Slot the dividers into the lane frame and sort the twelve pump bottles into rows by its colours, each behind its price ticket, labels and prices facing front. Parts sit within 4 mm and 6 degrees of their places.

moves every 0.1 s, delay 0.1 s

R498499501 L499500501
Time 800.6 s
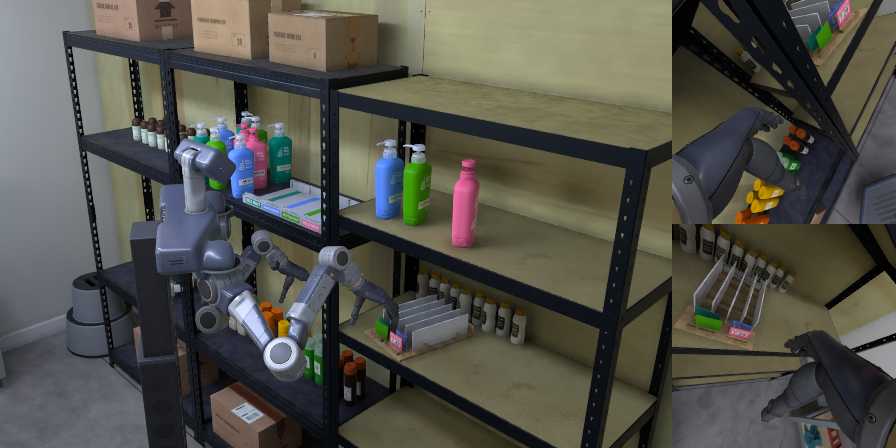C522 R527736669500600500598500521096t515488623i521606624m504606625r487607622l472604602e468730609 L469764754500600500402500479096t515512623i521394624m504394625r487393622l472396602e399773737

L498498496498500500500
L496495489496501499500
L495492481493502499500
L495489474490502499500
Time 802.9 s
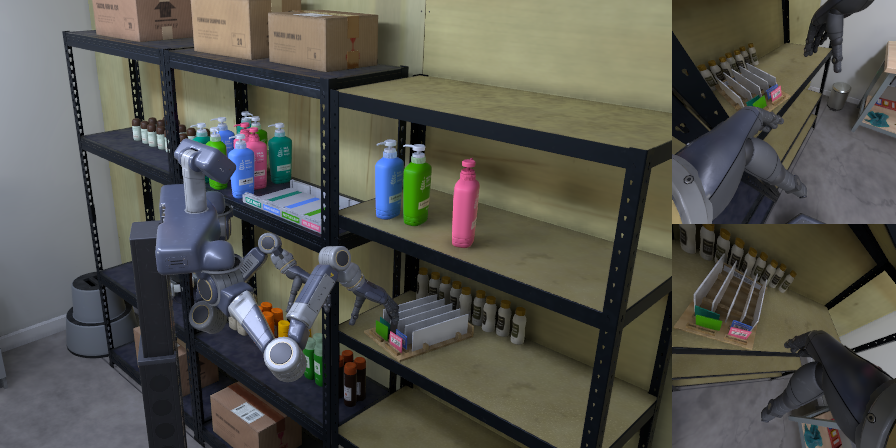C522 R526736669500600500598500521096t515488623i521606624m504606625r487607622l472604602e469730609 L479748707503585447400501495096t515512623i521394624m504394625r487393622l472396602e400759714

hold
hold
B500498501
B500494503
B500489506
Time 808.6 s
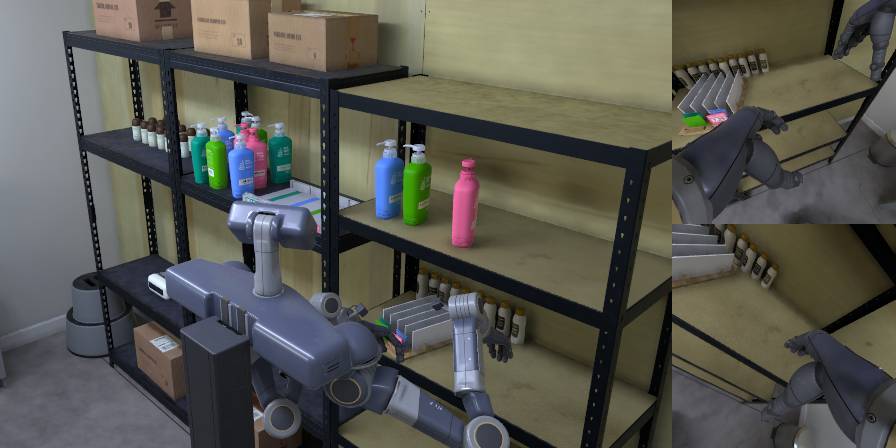C522 R593736613500600500573500569096t515488623i521606624m504606625r487607622l472604602e575730531 L536748637538585465430502429063t515493624i524417626m506413625r490460566l479461560e470758589

L509501550501482500500t500489500i500512500m500512500e523490509
L509501550501482500500t500490500i500513500m500512500e522491512
L508501550502481500500t500491500i500513500m500512500e521492513
L509500550502481499500t500491500i500506500m500512500e520491514
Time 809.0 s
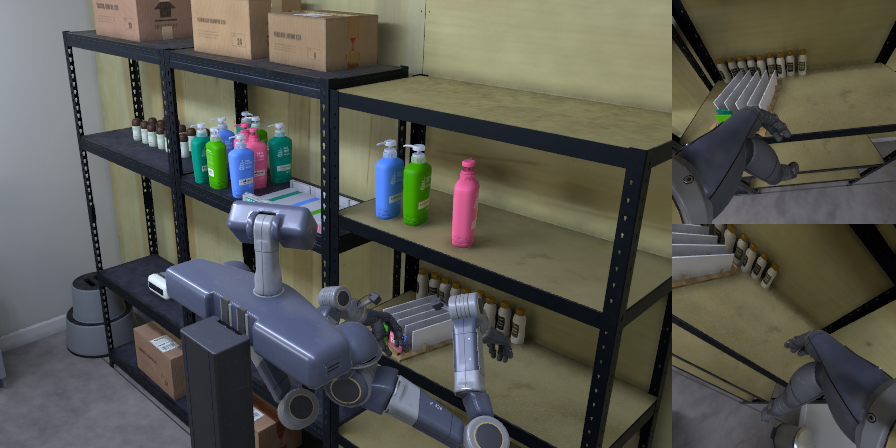C522 R593736613500600500573500569096t515488623i521606624m504606625r487607622l472604602e575730531 L542749660546586477452502412035t515480624i524431626m506428625r490460566l479461560e480753594

L510500550501481499500t500490500i500506500m500505500e521490516
L509501550501481499500t500491500m500505500e520489517
L509501550501482499500t500494499i499507499m500504499r500500499
L510501550501482499500t500499500i500501500m500502500r500501500
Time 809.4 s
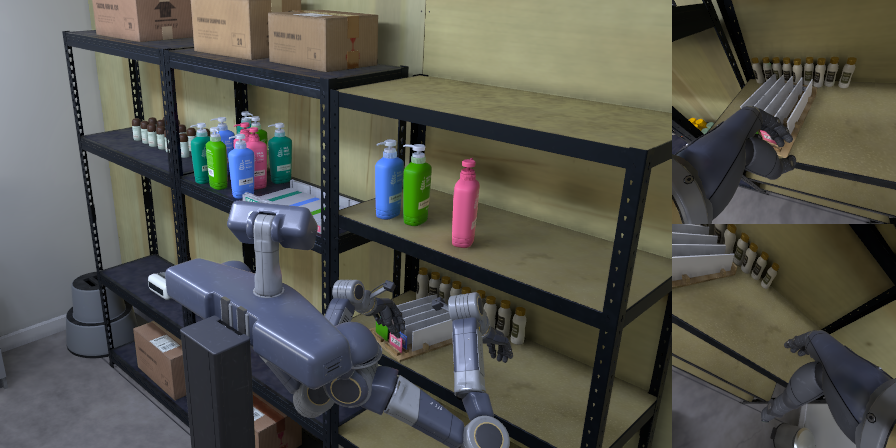C522 R593736613500600500573500569096t515488623i521606624m504606625r487607622l472604602e575730531 L547750683551586492479504402016t515469624i524439626m506437626r490460566l479461560e490748602

L510501550501481499500t500493498i499503499m500503499r500500499
L510501550501481498500t502484495i499507497m500507497r500500497l500500498
L511501550500481498500t500500501i500499500m501500500r500499500l501500500
L511501550499481499500r500500501l500500501
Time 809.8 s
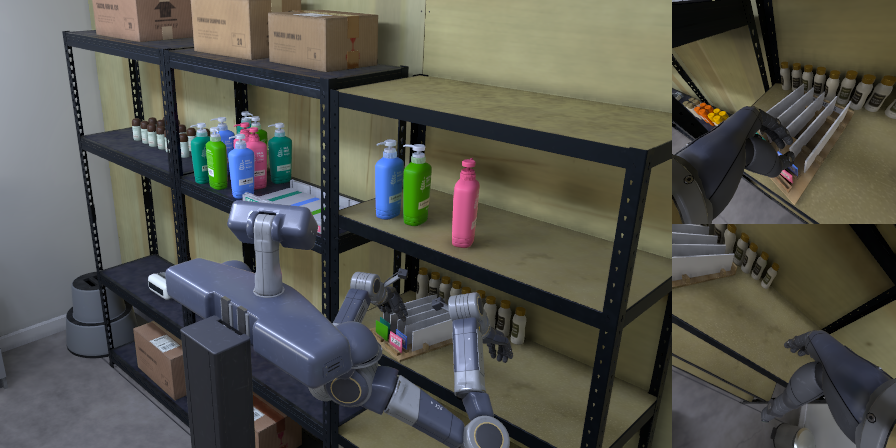C522 R593736613500600500573500569096t515488623i521606624m504606625r487607622l472604602e575730531 L552750706552585507507504400000t516459622i523445624m506443623r490460564l479461558e498742614

L510500550499482499500t499509503m500496502
L510501548499482499500e514479538
L510501545500483499500e510479539
L509501540500485499500
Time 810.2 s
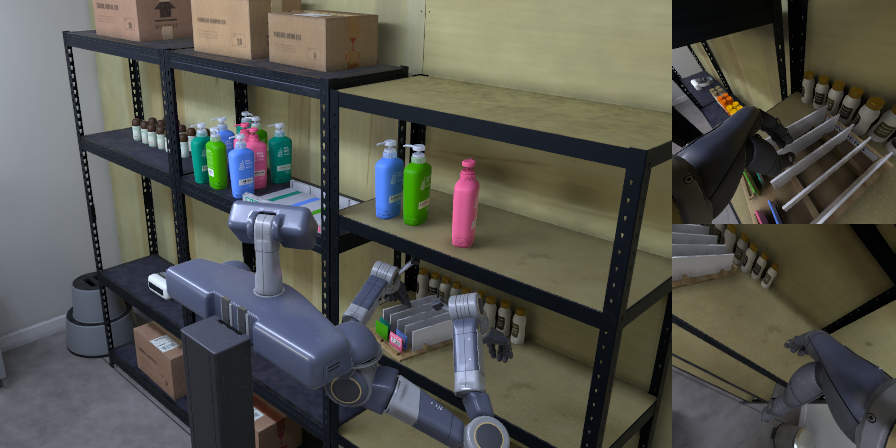C522 R593736613500600500573500569096t515488623i521606624m504606625r487607622l472604602e575730531 L558751728549585519534502406012t515467625i523440625m506439625r490460566l478461560e505733630

L507501534500487499500
L504503525500490499500
L502507514500495499500
L500509506500498500500
